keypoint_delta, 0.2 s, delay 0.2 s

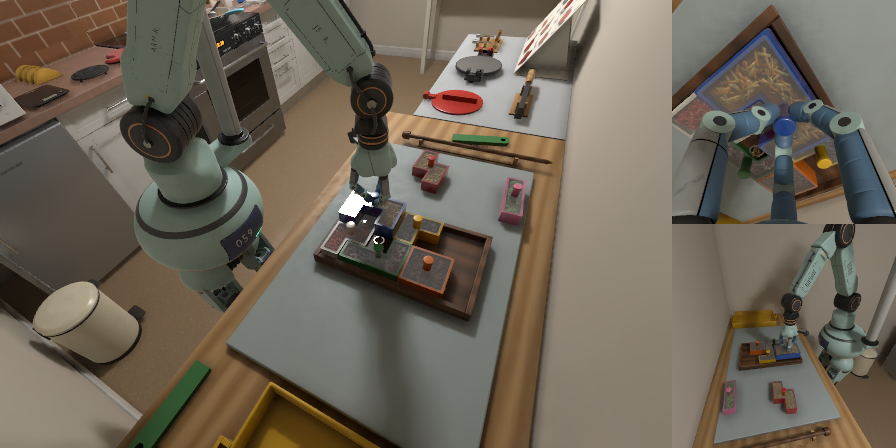R 41 504 538, 1 100 0, 100 -1 -7, 11, tips 0 -13 146, 12 7 146, -12 7 146. Base. Camera 609, -7 74 67, 100 10 0

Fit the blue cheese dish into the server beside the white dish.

R499509500511500499489500500t500517490i476486483m524488484 B500500500
